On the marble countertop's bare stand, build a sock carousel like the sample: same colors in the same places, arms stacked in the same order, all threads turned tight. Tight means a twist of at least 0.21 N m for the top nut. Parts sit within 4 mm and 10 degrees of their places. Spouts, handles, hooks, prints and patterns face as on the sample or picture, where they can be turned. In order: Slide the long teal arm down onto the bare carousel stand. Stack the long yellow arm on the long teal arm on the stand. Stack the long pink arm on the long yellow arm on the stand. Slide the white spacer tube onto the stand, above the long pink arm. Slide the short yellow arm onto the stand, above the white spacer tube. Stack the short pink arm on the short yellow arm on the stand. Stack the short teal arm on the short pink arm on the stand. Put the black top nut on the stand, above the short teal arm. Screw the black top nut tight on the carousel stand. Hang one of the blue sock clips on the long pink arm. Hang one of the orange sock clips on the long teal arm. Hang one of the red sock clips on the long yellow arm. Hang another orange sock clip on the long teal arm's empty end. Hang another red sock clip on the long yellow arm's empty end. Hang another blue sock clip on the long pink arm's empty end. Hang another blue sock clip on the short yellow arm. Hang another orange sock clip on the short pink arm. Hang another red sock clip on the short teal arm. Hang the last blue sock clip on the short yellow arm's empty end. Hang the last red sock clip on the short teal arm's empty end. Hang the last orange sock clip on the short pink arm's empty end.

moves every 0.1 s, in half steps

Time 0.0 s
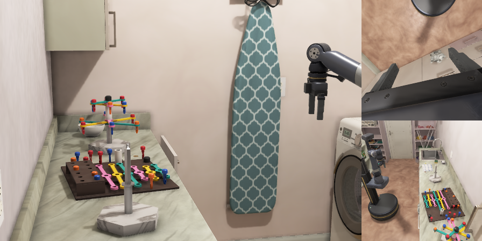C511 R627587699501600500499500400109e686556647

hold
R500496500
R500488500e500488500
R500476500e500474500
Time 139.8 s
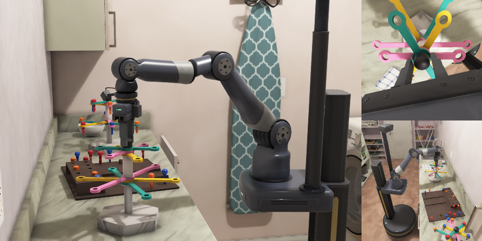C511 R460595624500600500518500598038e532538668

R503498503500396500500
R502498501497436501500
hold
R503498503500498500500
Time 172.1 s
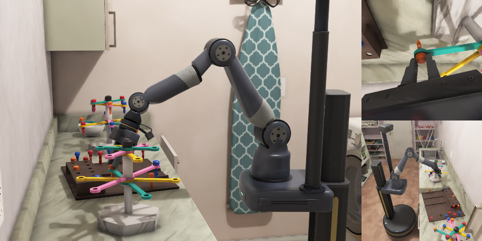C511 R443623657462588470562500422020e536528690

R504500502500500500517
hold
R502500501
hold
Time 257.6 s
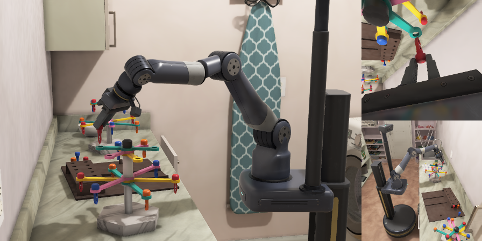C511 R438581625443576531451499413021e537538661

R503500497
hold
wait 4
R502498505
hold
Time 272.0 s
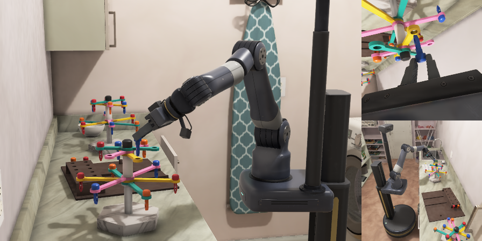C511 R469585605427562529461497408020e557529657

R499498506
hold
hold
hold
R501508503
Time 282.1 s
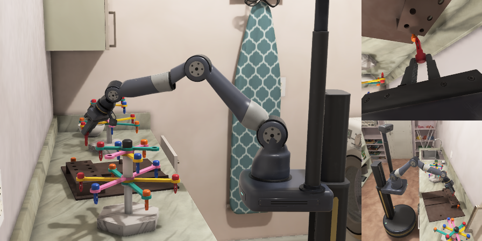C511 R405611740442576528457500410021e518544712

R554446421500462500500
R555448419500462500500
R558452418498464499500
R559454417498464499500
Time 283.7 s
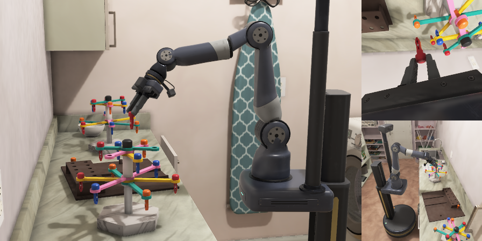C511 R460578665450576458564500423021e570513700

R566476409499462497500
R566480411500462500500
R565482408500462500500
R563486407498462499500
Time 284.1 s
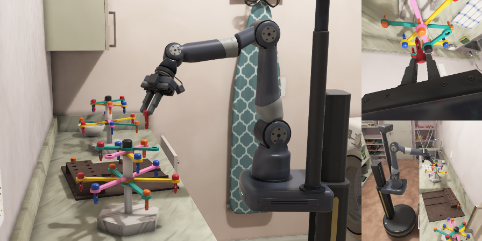C511 R475574646464577447583500445021e575512699

R556492407498462499500
R550500406500462500500
R533512416500468500500
R513522431498474499500
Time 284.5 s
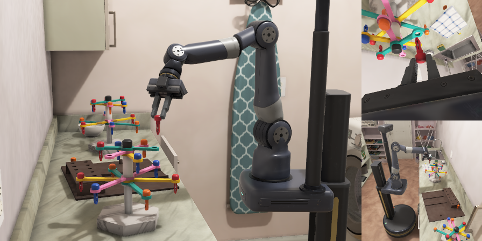C511 R484576626479577439595500468021e573513696

R493528457498478499500
R481528479498482499500
R485518494
R496504500500498500500
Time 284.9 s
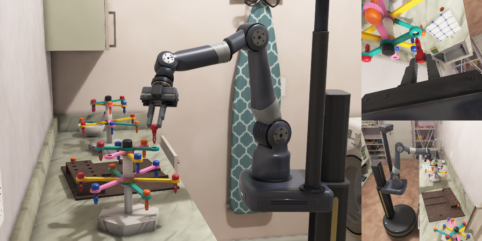C511 R481581621486576437598500478021e564515692

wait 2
R501500503
hold
R500500504
hold
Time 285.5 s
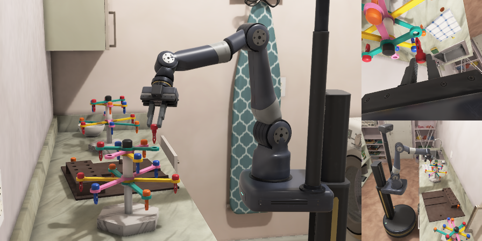C511 R481581622486576437598500478021e564515692

hold
hold
R503508503502494501500
R503518503502490501500
R501528503
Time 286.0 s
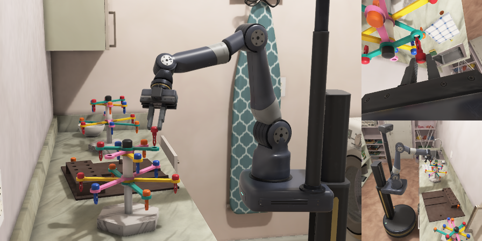C511 R481584622488577437598500482021e563515691

R501534503
R501536503
R501536503
R501524503
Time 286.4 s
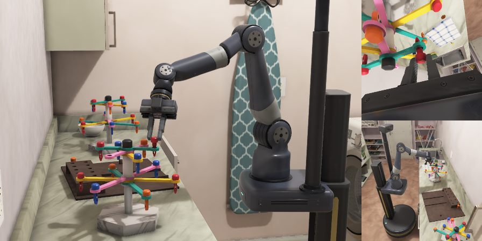C511 R481592622489577437598500482021e560516690

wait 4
R502498501
hold
R502498501
hold
hold
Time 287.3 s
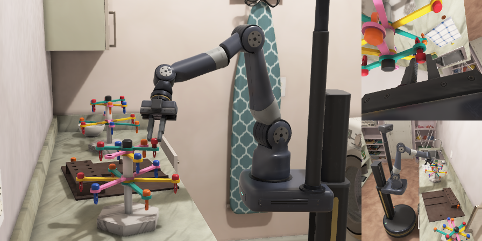C511 R481592622489577437598500482021e560516690

R502504501
R503512499
R503516499
R502514501
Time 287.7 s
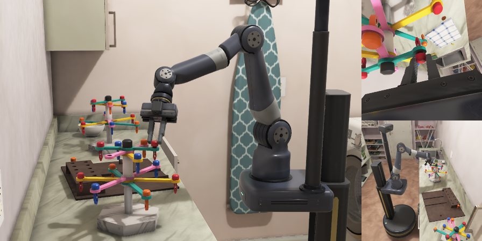C511 R481594621489577437598500482021e559517690

R501508503
hold
hold
R501498503500500500517
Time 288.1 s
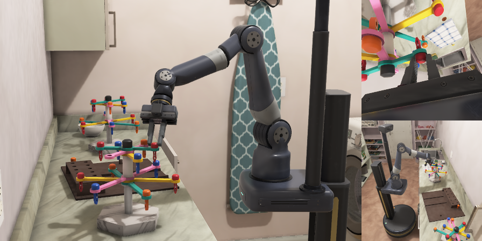C511 R481595621488577437598500482021e559517689

hold
hold
hold
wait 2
R499480502499502502500
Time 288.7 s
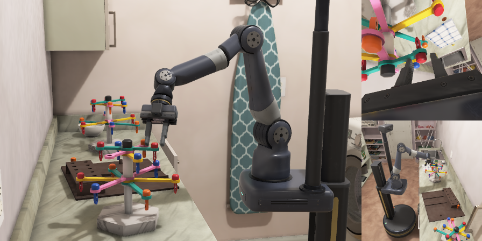C511 R481595621489577437598500482038e559517689

R498460504499506502500
R495452511500510500500
R487454519498514499500
R473460536497520501500
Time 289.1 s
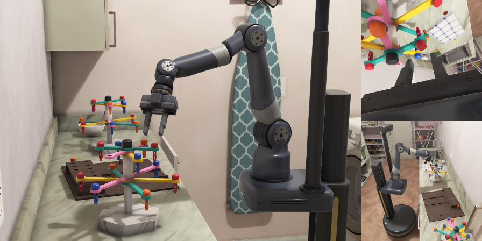C511 R480586623484576438597500475038e563515691

R461466555497526501500
R447478575497532501500
R437490588497536501500
R435502594497536503500
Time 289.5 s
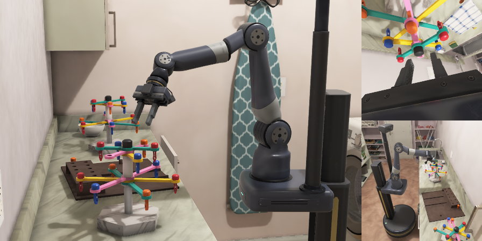C511 R468581638469575442588500453038e564515695

R435510594497536503500
R435516594497538503500
R435522594497538503500
R435526594499538502500
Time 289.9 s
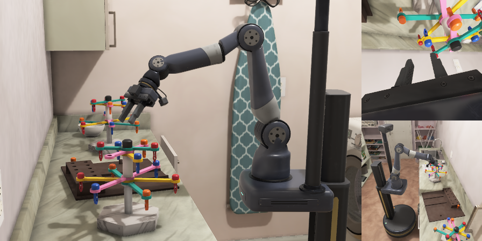C511 R453585658452573450572500431038e560515698

R435526594499538502500
R438528591498538504500
R437532593498538504500
R440532592498536504500
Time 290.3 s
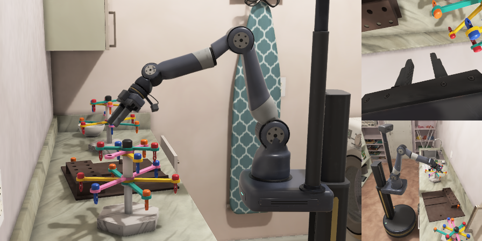C511 R439591678439571465550500413038e553518701

R440534592500536504500
R441536590500538504500
R442536588498538504500
R443538589500538504500
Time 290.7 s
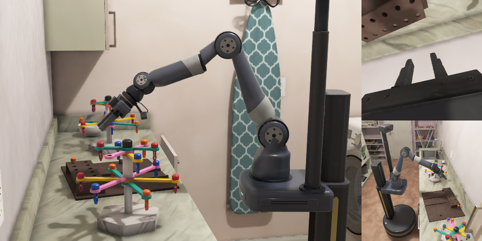C511 R425599698430569483524500403038e542523704

R443540591500538504500
R443540589500536504500
R445542589500538504500
R446542588500538504500
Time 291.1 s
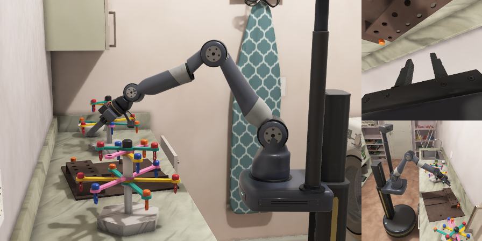C511 R412608718426567503495500400038e530531708

R445544589500538504500
R447546586500536504500
R448548584503536503500
R449548585503538503500
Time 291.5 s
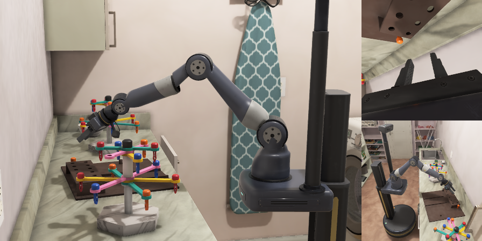C511 R399619737428565524468500405038e517545712

R452550584503538503500
R456552579503536503500
R460552570503532503500
R471548551501526503500
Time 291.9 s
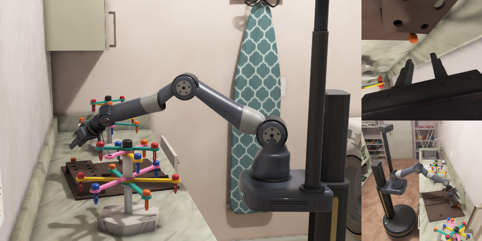C511 R389630754436563544444500417038e505564716

R484536532501520503500
R494518515
hold
hold
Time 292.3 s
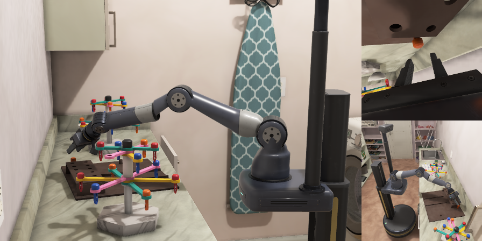C511 R386636759439562549437500423038e502573716

hold
hold
R503498499
R503498497
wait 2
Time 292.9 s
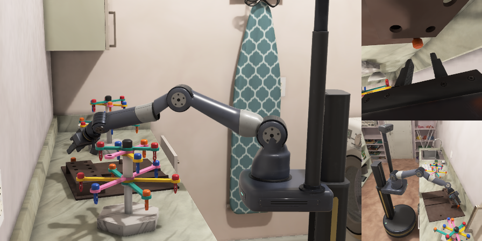C511 R387636758439562549437500422038e502573716

hold
R499516502
R499534502500502500500
R501538503
R502528501
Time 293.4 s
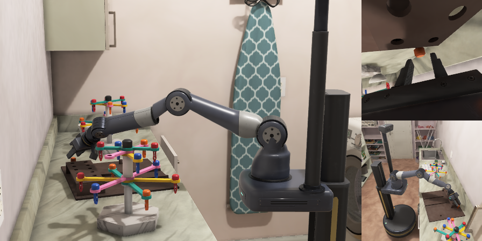C511 R386642759440562550436500423038e500577716

R502516501
hold
hold
hold
hold
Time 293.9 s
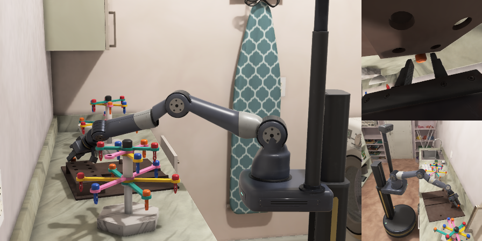C511 R386644759440562550436500423038e500579716

R503498499500500500462
hold
hold
hold
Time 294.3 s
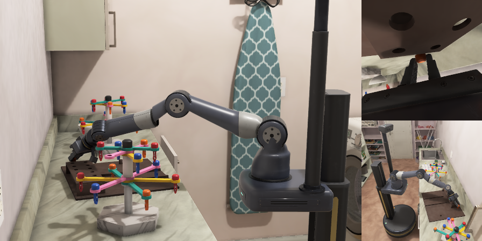C511 R386644759440562550436500423021e500578716

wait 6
R504498502
hold
hold
hold
R496480500500498500500
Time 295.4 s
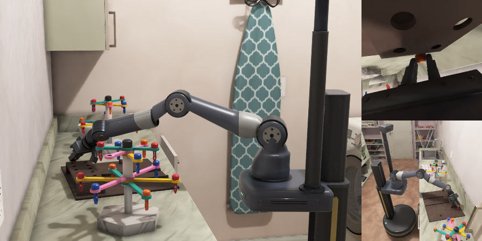C511 R386644759440562550436500423021e500578716

R487462501500496500500
R480446496500494500500
R476442485500492500500
R479438473500492500500
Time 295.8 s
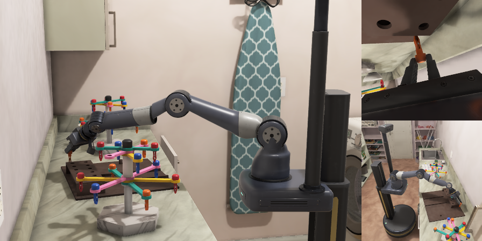C511 R382634757438562547440500420021e500578716

R485442460502492501500
R494438440501490503500
R501434424499488502500
R508434414500486500500
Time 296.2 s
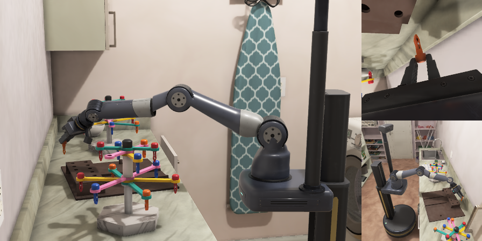C511 R380620745434562542446500416021e502571711

R514442408499486497500
R519446401498486499500
R522450400500488500500
R526454402500488500500
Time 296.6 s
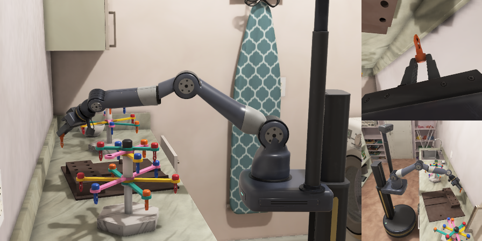C511 R383608724430562536455500411021e508557702

R528456401500486500500
R531458400500486500500
R532460398500486500500
R533464401500486500500
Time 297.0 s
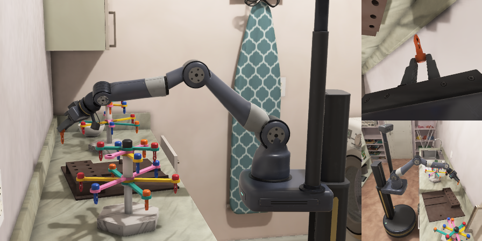C511 R390599701427562528464500407021e515547694

R535466402498486499500
R537466401498486499500
R540468400500486500500
R542470400500488500500
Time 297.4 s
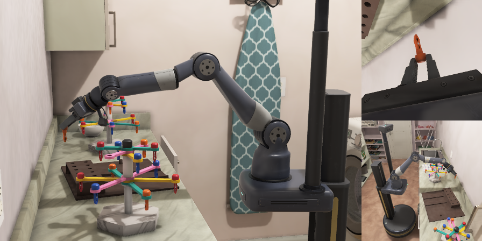C511 R398592679424562520475500403021e523539686

R544472401500488500500
R544472399500486500500
R545474402500486500500
R548476401498486499500
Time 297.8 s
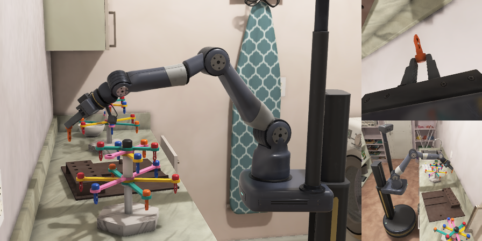C511 R407587656422562513484501401021e530535679

R549478404498486499500
R554478403500486500500
R555480406500486500500
R557482405500486500500
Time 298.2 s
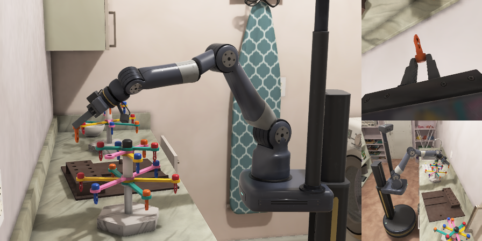C511 R418582635422562504495500400021e537532673

R561486407500486500500
R566486411500486500500
R569490417498488499500
R574498428498488499500
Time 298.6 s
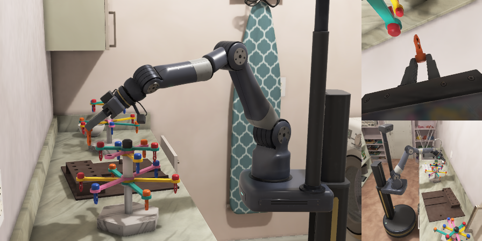C511 R433580614422562497505500400021e544530668

R574504441500488500500
R566510466500490500500
R549512489500492500500
R528508501
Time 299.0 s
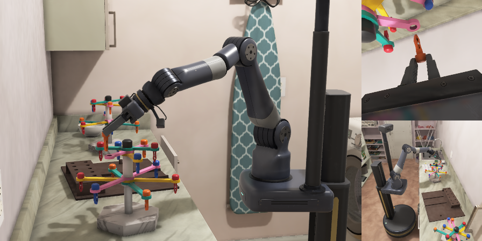C511 R446582606422562491512500401021e551526668

hold
R501500503
hold
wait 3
R500498504
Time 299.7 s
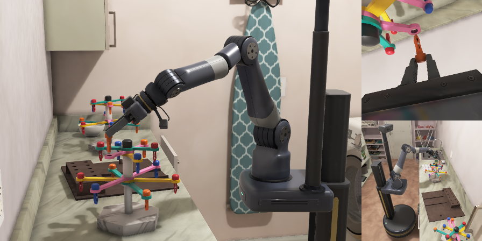C511 R447583606422562490513500401021e552525668

hold
hold
hold
R504508502497502501500
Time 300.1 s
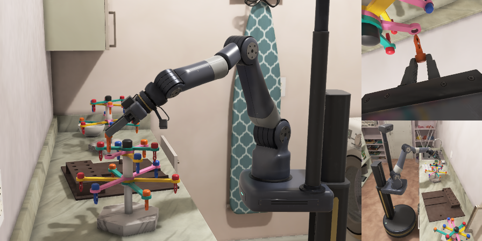C511 R447583606422562490512500401021e552525668

R505518502
R505526504
R503530503
R501534503
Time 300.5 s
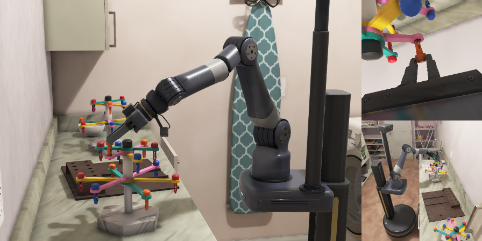C511 R448589606422562490512499401021e551526667

R501530503
R501518503
hold
hold
hold
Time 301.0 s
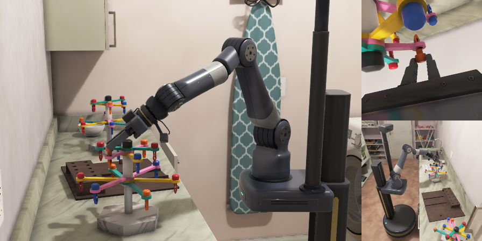C511 R447593606422562490512499401021e550527667

R504506502
R504514500
R503516499
R502514501
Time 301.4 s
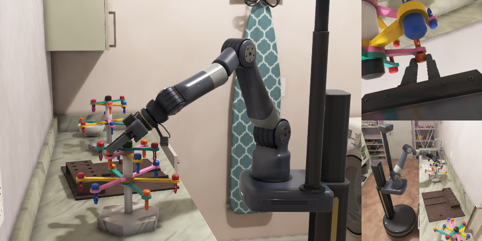C511 R448596606422562490512499401021e550527666

R503506503
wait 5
R504498502
hold
hold
R504498502498500499517
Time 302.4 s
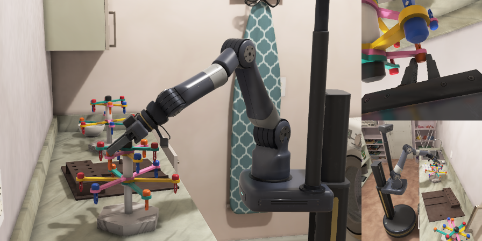C511 R448596606422561490512499401021e549528666

hold
hold
hold
hold
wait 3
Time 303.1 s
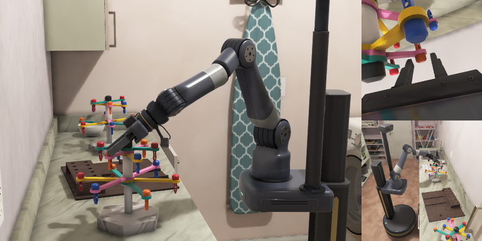C511 R448596606422562490512499401038e550527666

R501480503
R503458503
R511438509
R521426516
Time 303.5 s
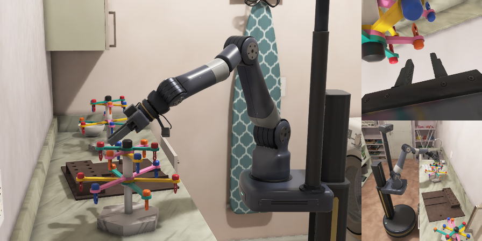C511 R449587607422562490512499401038e552525668

R538428528
R552438536
R558456541
R558472541
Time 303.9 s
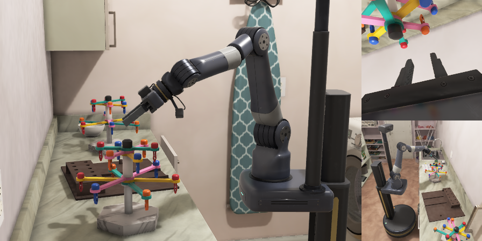C511 R460575615422562490512499401038e562518677

R546486534
R534494526
R518498514
R506498507
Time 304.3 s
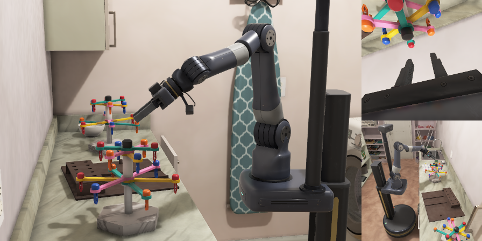C511 R467574619422562490512499401038e569515683

hold
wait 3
R499500502
hold
hold
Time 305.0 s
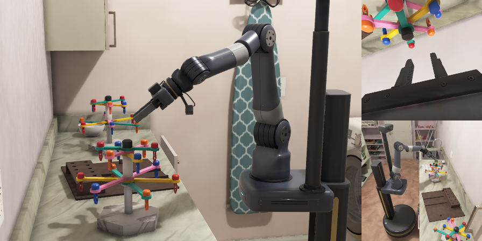C511 R466574619422562490512499401038e569515683

hold
hold
hold
hold
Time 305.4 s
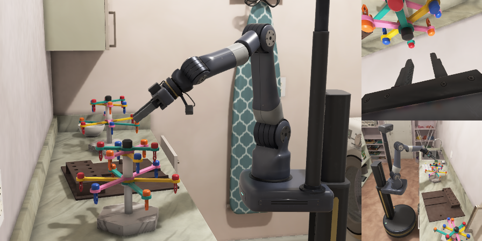C511 R466574619422562490512499401038e569515683

hold
hold
hold
hold
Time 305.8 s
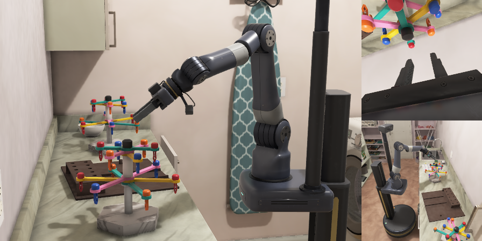C511 R466574619422562490512499401038e569515683

done
